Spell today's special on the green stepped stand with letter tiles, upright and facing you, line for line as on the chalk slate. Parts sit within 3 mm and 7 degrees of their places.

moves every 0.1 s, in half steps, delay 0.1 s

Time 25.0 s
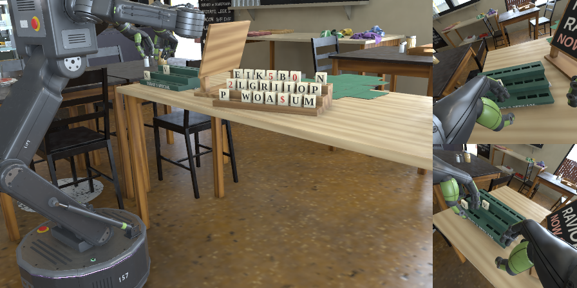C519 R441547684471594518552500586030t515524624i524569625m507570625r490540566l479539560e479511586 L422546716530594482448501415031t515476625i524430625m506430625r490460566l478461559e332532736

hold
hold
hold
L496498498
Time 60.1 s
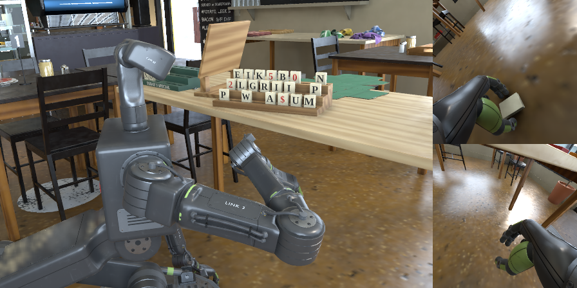C519 R542633514500594534600499502030t515524624i523569625m506569625r490540566l479539559e536607424 L481778607501600501429502430052t515487624i524420625m507420625r490460566l479461559e442659596

hold
hold
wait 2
Lt500497500i500504500m500503500
Lt500495500i500505500m500505500
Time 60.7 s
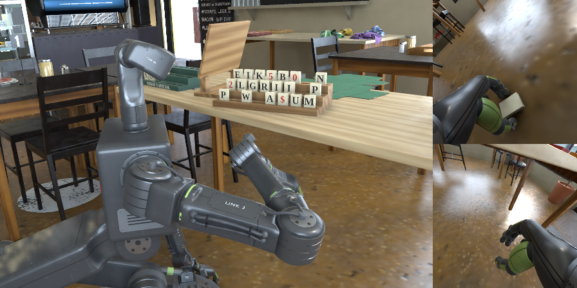C519 R542634514500594534600499502030t515524624i523569625m506569625r490540566l479539559e536607424 L480778607501600501429502430052t515486624i524420625m507420625r490460566l479461559e442659596

hold
Lt500495500i500504500m500505500
Lt500496500i500504500m500504500
Lt500496500i500504500m500504500
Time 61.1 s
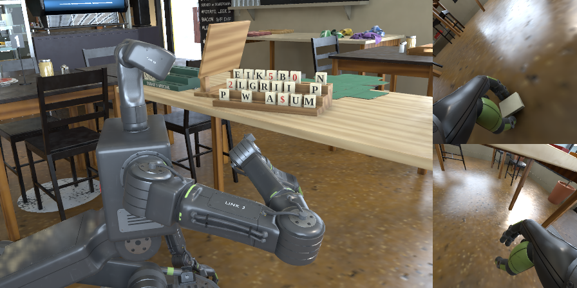C519 R542634514500594534600499502030t515524624i523569625m506569625r490540566l479539559e536607424 L480778607501600501429501430042t515483624i524425625m507426625r490460566l479461559e442659596

L500498500t500495500i500504500m500504500
Lt500495500i500504500m500504500
Lt500495500i500504500m500504500
Lt500501500i500504500m499500500
Lt500494499i499501500m500502499r500500499
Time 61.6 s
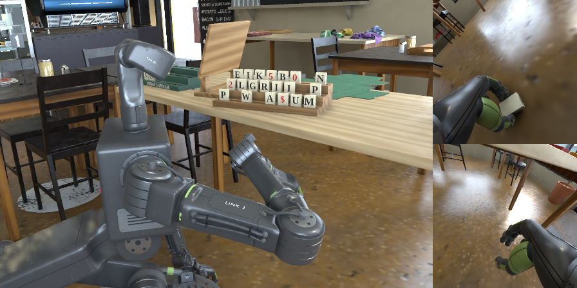C519 R542634514500594534600499502030t515524624i523569625m506569625r490540566l479539559e536607424 L480778607501600501429502430034t515479625i524430625m507430625r490460566l479461559e442658596

Lt501486497i499504499m500505498r500500497l500500498
Lt502479495i499507498m500508497
Lt502481495i499508498r500500497l501500497
Li499510498m499510497r500500497
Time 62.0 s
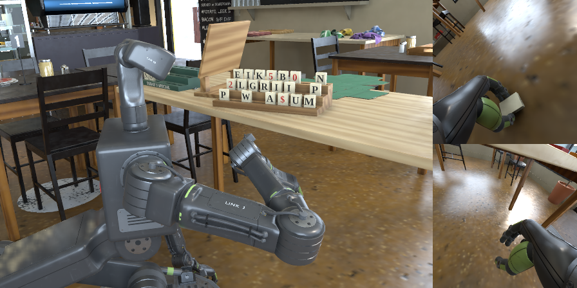C519 R542634514500594534600499502030t515524624i523569625m506569625r490540566l479539559e536607424 L480778607501600501429502430032t515477624i524431625m507431625r490460564l479461558e442659596

Lr500500497l501499498
Lr500500497l500500498
Lt501482496r500500497l500500498
hold
Li499509498r500499497l500499498
hold
L500492500
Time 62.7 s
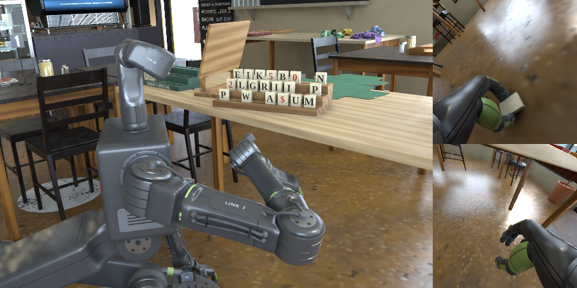C519 R542634514500594534600499502030t515524624i523569625m506569625r490540566l479539559e536607424 L480778607501600501429502430031t515477624i524431625m506432625r490460559l479460554e442659596

L500484500t501481495r499499499l500499498
L499472501
L499458501
L500444500r500498499
